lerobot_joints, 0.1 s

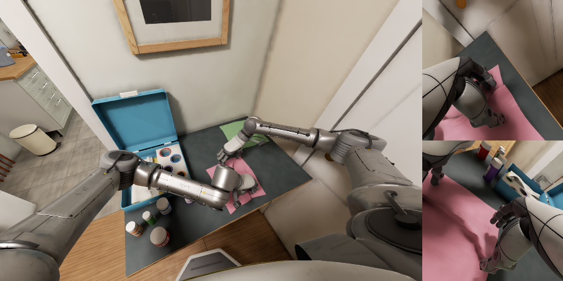R joints 46 57 -57 104 101 -62 -60, 550 -209 44, 0 1 -100, -22 98 1, 76, tips 11 5 134, 25 97 135, 7 97 135, -11 98 131. L joints 64 11 -98 109 27 -51 51, 373 -224 23, 0 -1 -100, -21 98 -1, 59, tips 12 -13 134, 25 -88 136, 7 -88 135, -12 -89 131. Torso joints 813. Base. Head -12 46. Camera 135 -19 662, 68 -14 -72, -20 -98 0
{"right_j1.pos": 45.5, "right_j2.pos": 57.4, "right_j3.pos": -57.2, "right_j4.pos": 104.0, "right_j5.pos": 100.8, "right_j6.pos": -62.0, "right_j7.pos": -60.3, "right_grip.pos": 74, "right_thumb_x.pos": 11.1, "right_thumb_y.pos": 4.7, "right_thumb_z.pos": 133.6, "right_index_x.pos": 24.9, "right_index_y.pos": 97.1, "right_index_z.pos": 134.9, "right_middle_x.pos": 6.7, "right_middle_y.pos": 97.5, "right_middle_z.pos": 135.1, "right_ring_x.pos": -11.4, "right_ring_y.pos": 98.3, "right_ring_z.pos": 131.3, "left_j1.pos": 64.1, "left_j2.pos": 11.4, "left_j3.pos": -97.6, "left_j4.pos": 108.6, "left_j5.pos": 27.3, "left_j6.pos": -50.8, "left_j7.pos": 51.3, "left_grip.pos": 57, "left_thumb_x.pos": 12.5, "left_thumb_y.pos": -13.4, "left_thumb_z.pos": 134.4, "left_index_x.pos": 24.8, "left_index_y.pos": -88.3, "left_index_z.pos": 135.5, "left_middle_x.pos": 6.9, "left_middle_y.pos": -88.2, "left_middle_z.pos": 135.3, "left_ring_x.pos": -11.5, "left_ring_y.pos": -88.9, "left_ring_z.pos": 131.1, "t1.pos": 812.5, "forward.pos": 0.0, "left.pos": 0.0, "turn_left.pos": 0.0, "pan.pos": -11.6, "tilt.pos": 45.8}

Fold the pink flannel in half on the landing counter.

{"right_j1.pos": 45.2, "right_j2.pos": 57.2, "right_j3.pos": -57.3, "right_j4.pos": 103.4, "right_j5.pos": 100.8, "right_j6.pos": -62.0, "right_j7.pos": -61.0, "right_grip.pos": 74, "right_thumb_x.pos": 10.8, "right_thumb_y.pos": 4.6, "right_thumb_z.pos": 133.5, "right_index_x.pos": 24.9, "right_index_y.pos": 97.1, "right_index_z.pos": 134.9, "right_middle_x.pos": 6.8, "right_middle_y.pos": 97.7, "right_middle_z.pos": 135.1, "right_ring_x.pos": -11.4, "right_ring_y.pos": 98.2, "right_ring_z.pos": 131.2, "left_j1.pos": 63.9, "left_j2.pos": 11.4, "left_j3.pos": -97.7, "left_j4.pos": 108.4, "left_j5.pos": 27.2, "left_j6.pos": -50.6, "left_j7.pos": 51.2, "left_grip.pos": 57, "left_thumb_x.pos": 12.5, "left_thumb_y.pos": -13.5, "left_thumb_z.pos": 134.4, "left_index_x.pos": 24.8, "left_index_y.pos": -88.3, "left_index_z.pos": 135.6, "left_middle_x.pos": 6.9, "left_middle_y.pos": -88.3, "left_middle_z.pos": 135.2, "left_ring_x.pos": -11.5, "left_ring_y.pos": -88.7, "left_ring_z.pos": 131.1, "t1.pos": 812.5, "forward.pos": 0.1, "left.pos": -0.1, "turn_left.pos": 0.0, "pan.pos": -11.6, "tilt.pos": 45.8}
